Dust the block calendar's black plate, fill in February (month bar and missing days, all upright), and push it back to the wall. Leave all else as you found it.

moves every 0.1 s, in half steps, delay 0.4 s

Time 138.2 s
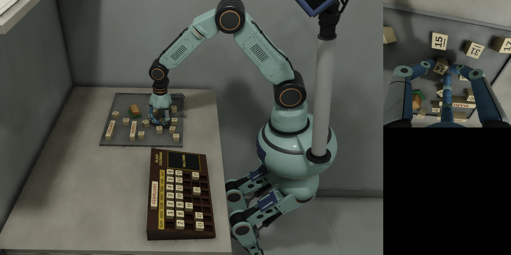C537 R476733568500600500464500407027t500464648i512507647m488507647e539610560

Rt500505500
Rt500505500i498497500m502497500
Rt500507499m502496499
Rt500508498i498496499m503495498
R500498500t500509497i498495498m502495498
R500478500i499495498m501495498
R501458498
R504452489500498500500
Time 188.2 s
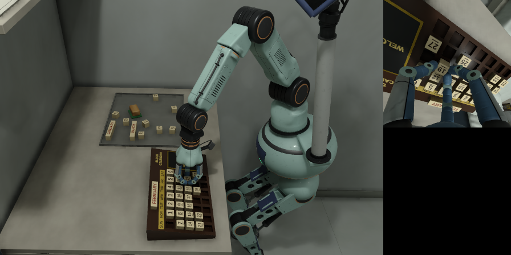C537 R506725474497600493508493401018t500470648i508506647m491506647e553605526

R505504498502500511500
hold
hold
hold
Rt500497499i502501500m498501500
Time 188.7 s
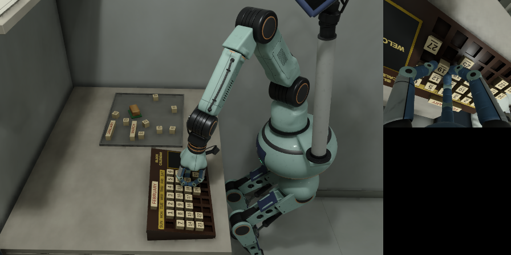C537 R506727473483599499507500400018t500470648i508506646m491506647e555604523

Rt500498499
Rt500498499
Rt500497499i502501500m498501500
Rt500496500
Rt500494500i502502500m498502500
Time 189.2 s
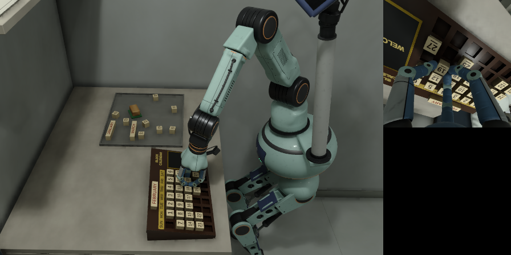C537 R506727473483599499507500400021t500468648i509507646m490506646e556604523

Rt500494501
Rm497503501
Ri502503500m497504502
hold
Ri502504501m499504501
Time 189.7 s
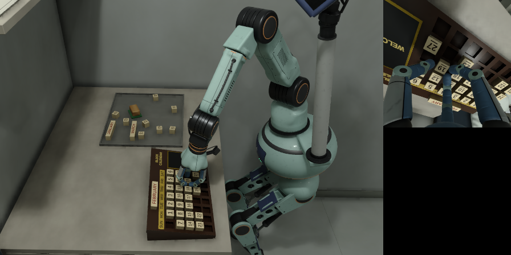C537 R506727473483599499508500400026t500462647i510507646m489507646e556604523

Ri503504502
hold
R503488499
R503474499
R499470508500496500500i500499500m501498500
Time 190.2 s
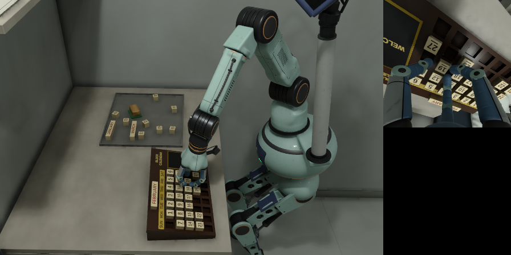C537 R506727473483599499507500400031t500459648i511508645m487508646e556604523

R493472521503490499500t500501500i500497500m500497500
R478482539505482498500t500502499
R464490557505472498500i500498500
R453496577506462496500t500502499
R444500591506454494500
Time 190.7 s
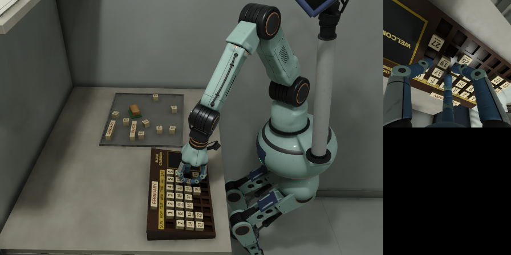C537 R506722475483599499510500400033t500459648i513511647m487509647e558602526

R439504598508450494500
R437506597508448494500
R439506598506448494500
R440504596506450496500
R440506596506450496500
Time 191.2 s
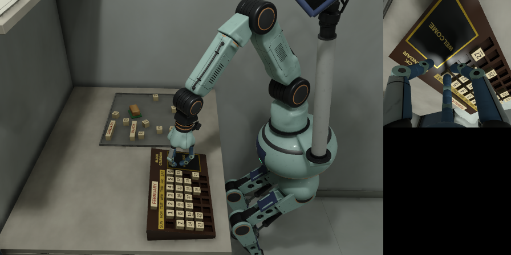C537 R495720494488599498542504409030t500462647i514508647m487508647e556601534

R439508598506450496500
R440510596506450496500
R440510596504450495500
R446510585504454495500
R454510573503460497500
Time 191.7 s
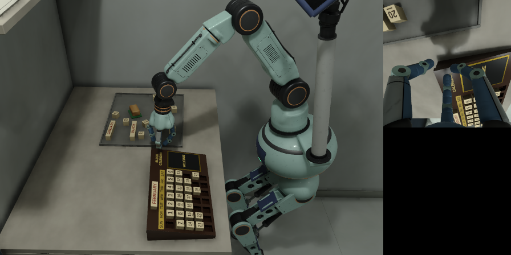C537 R478722521494600499580504439030t500462647i514508647m487508647e547604542

R467508552503472499500
R480506533501482498500
R490504516
R496502505502498501500
hold
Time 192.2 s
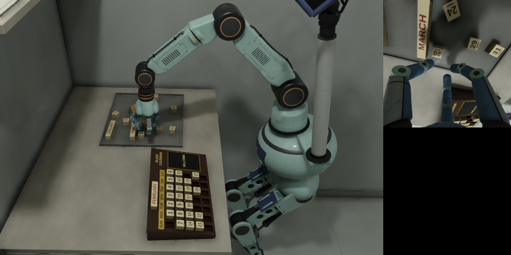C537 R463724544500600499597500477030t500462647i514508647m487508647e536612550

hold
hold
R500512500
R498524499
R498528499
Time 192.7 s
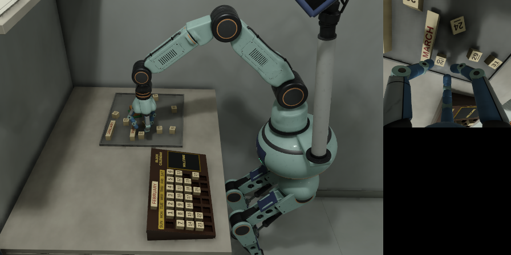C537 R461725547500600500599500483030t500462647i514508647m487508647e534615552

R500526500
R500520500
R500514500
hold
R500502500
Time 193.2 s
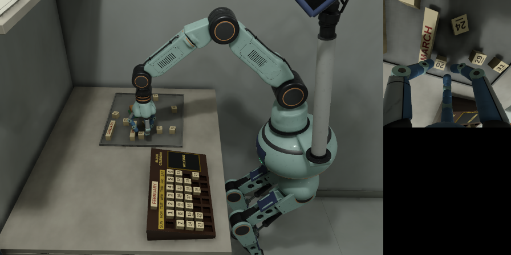C537 R461730547500600500599500483030t500462647i514508647m487508647e532616552

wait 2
Rt500502501i498499500m502499500
hold
Rt500502501i498499500m502499500
Rt500503501i498499500m502499500
Rt500504500i498499500m502499500
Rt500505500i498499500m502498500
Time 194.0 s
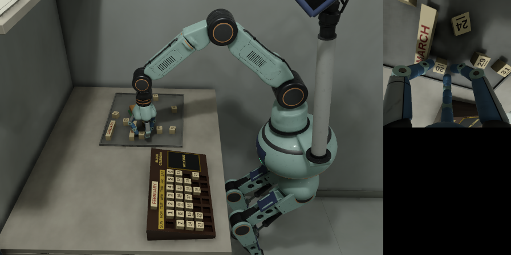C537 R461733547500600500598500483028t500463647i513508647m488507647e531618552

Rt500505500i498498500
Rt500505500m502498500
Rt500506499i498499500m503497499
Rt500507498i497498499
Rt500508498i496497498m503496498
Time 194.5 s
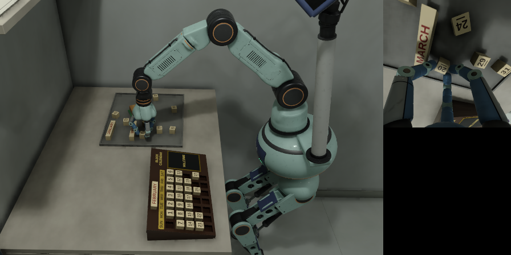C537 R461733547500600500598500483021t500468648i510506647m490506647e531618552

Rt500508497i497496498m502495498
R500496500t500509497
R500478500
R501458498
R508454490498506499500
R517458476498514499500
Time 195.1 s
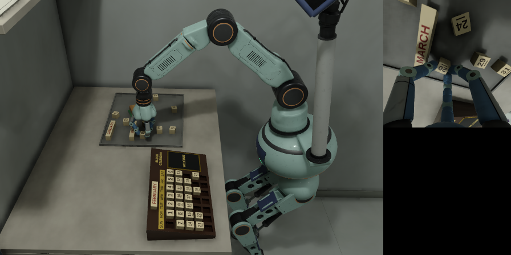C537 R461733547500600500598500483018t500470648i508506647m491506648e531618552

R532468456498526499500
R545476435497538501500
R557484418497548501500
R566490406496556499500
R568494401494558498500
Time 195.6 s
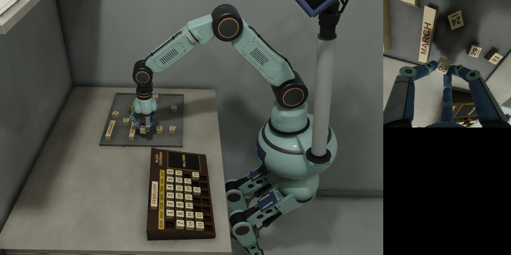C537 R463723545500600499597500478018t500470648i508506647m491506648e536613551

R568494401494560498500
R570496401494560498500
R570498401494560498500
R570502401494560498500
R566502404494558498500
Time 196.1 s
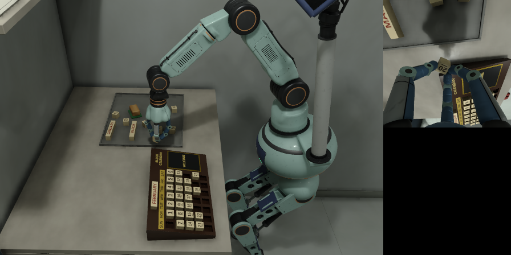C537 R479719522498600497577499437018t500471648i508506647m491506648e547604544

R559504414495552496500
R550508428495542496500
R536510449494530498500
R521510469496520499500
R509506486
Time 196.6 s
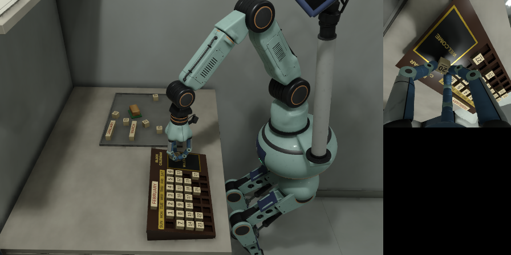C537 R498718495497600495531496405018t500471648i508506647m491506648e555600536

hold
R500500500498500499500
hold
hold
R493508502500504500500
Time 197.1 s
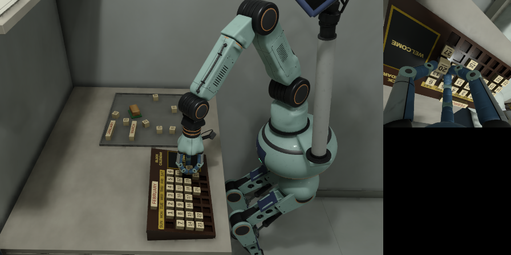C537 R506721482497600493506493400018t500471648i508506647m491506648e557601532

R489516502499508502500
R491518501
R496516501
R498512499
R498508499
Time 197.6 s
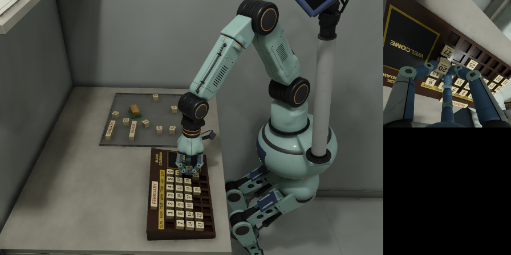C537 R506721483497600492505493400018t500471648i508506647m491506648e556601531

R497504503
R496500505501500503500
R499502502506502508500
R503506497510502514500
R506508496509502518500
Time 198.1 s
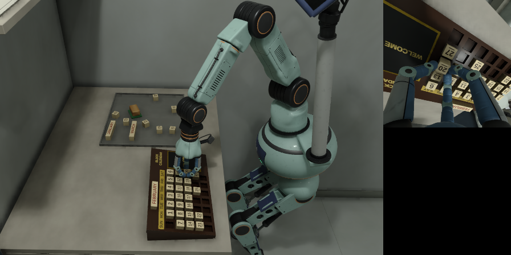C537 R505725483496600492503492400018t500470648i508506647m491506648e554603530

R507508498507500517500
R503504497502500511500
hold
R500500500
Ri499497499
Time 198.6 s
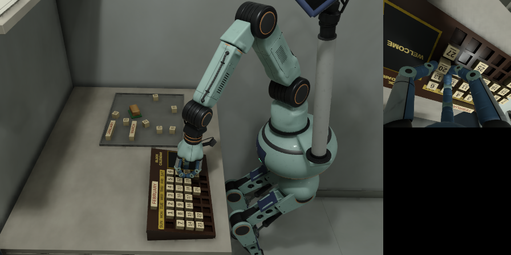C537 R504726483486599498502498400018t500471648i508506647m491507647e556602529

Rt500496500i502501500m498501500
Rt500498499
Rt500498499
Rt500497499i502501500m498501500
Rt500496500i502501500m499500500
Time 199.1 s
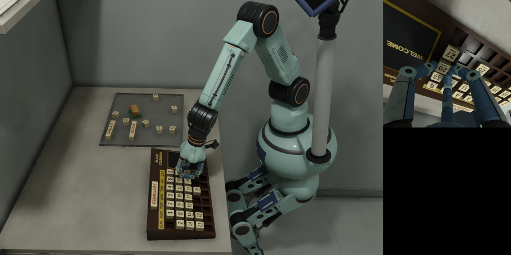C537 R505727483481598499502499400018t500471648i508506647m491507647e557602528

Rt500494500
Rt500494501i503502501m500500501
Ri503503501
Ri503504502m501500500
Rt500499500
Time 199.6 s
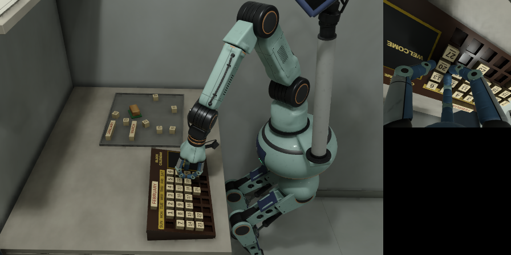C537 R505727483481598499502499400024t500466647i510507646m489508647e557602528

Ri501505502
hold
hold
R503486499i502505501
R502472501
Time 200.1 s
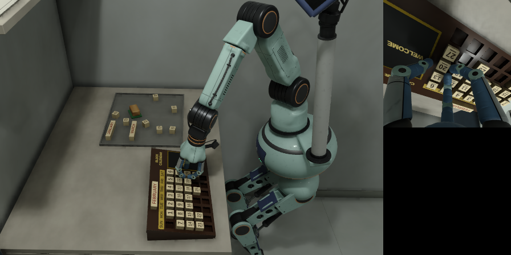C537 R505727483482598499502499400029t500460648i511507647m489508648e557602528

R497470509500502500500i502502501
R487474521t500501499i500498499m499500499
R467484540499504497500t500502499i500497499m497500500
R451492557499508497500t500502499i500497499
R437496574499510497500m498500500
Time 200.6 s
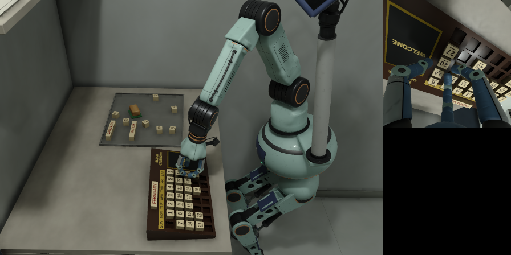C537 R505723483481598499502499400031t500459648i513512648m490508648e558600530

R429500584499512497500t500501500
R423502590501512498500t500501500
R423502590501512498500
R424502588499512497500
R423504590499512497500
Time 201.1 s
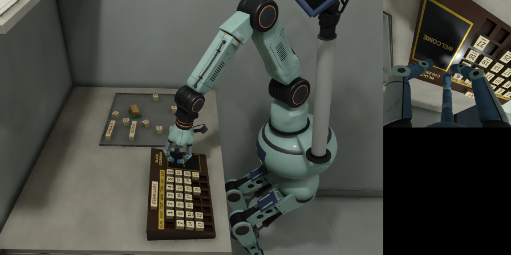C537 R493720498484599499495498400030t500461647i513508647m487507647e557599536

R424504588501510498500
R424504588501512498500
R424504588501512498500
R423506590501512498500
R424506588501512498500
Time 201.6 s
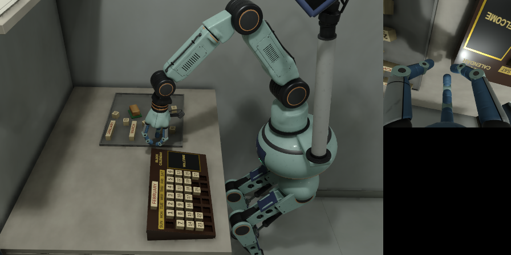C537 R472720522487599499484497401030t500462647i513508647m487507647e547604543

R424506588501512498500
R424506588501512498500
R423508590501512498500
R424508588501510498500
R424508586501510498500
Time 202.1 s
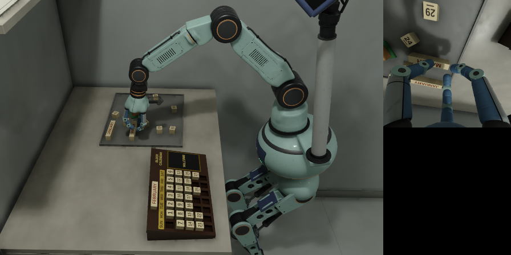C537 R450722547490599500473497404030t500462647i513508647m487507647e534615551

R432508576501510498500
R442506565500510500500
R459504545
R476504528500504500500
R487502513
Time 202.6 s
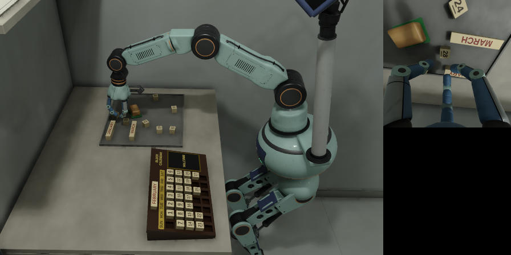C537 R430724571494600501463498407030t500462647i513508647m487507647e519636562

hold
hold
hold
R500512500
R500522500501502503500
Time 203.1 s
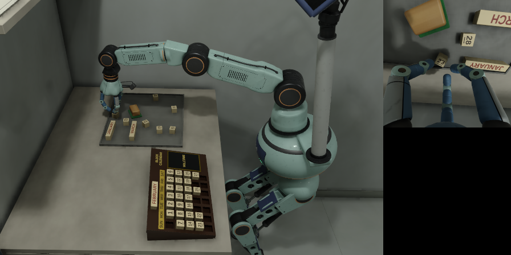C537 R422725580495600500459498409030t500462647i513508647m487507647e511657568

R500526500
R500524500500500500500
R499522502
R497514501
R500506500
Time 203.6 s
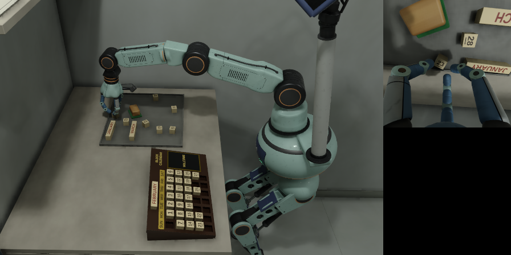C537 R422729580493600501458498409030t500462647i513508647m487507647e512656568

hold
R500500500
hold
Rt500503500i498498500m502499500
Rt500502501
